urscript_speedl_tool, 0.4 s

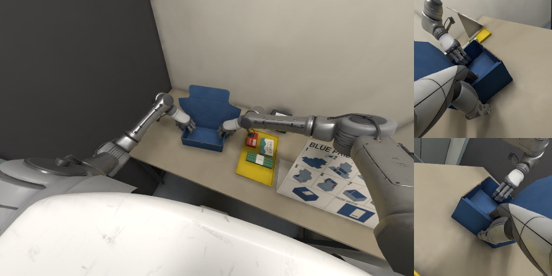R 118 685 456, 1 100 5, -98 0 19, 5, tips 19 55 133, 25 76 135, 7 76 134, -11 75 131. L -134 686 507, 1 100 6, -96 -1 27, 35, tips 15 -31 134, 25 -81 135, 7 -82 135, -11 -81 131. Base. Head 16 57. Camera 1498, 0 84 55, 100 0 0

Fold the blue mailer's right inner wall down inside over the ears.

speedl(in_tool([0.000, 0.000, 0.000, 0.00, 0.00, 0.00]), a=5) # right
rq_move(255) # right
set_thumb([0.000, 0.000, 0.000]) # right
set_index([0.000, 0.000, 0.000]) # right
set_middle([0.000, 0.000, 0.000]) # right
set_ring([0.000, 0.000, 0.000]) # right
speedl(in_tool([0.000, 0.000, 0.000, 0.00, 0.00, 0.00]), a=5) # left
rq_move(177) # left
set_thumb([0.000, 0.000, 0.000]) # left
set_index([0.000, 0.011, 0.000]) # left
set_middle([0.001, 0.009, 0.000]) # left
set_ring([0.000, 0.010, 0.000]) # left
set_base([0.000, 0.000, 0.000])
set_head([0.00, 0.00])
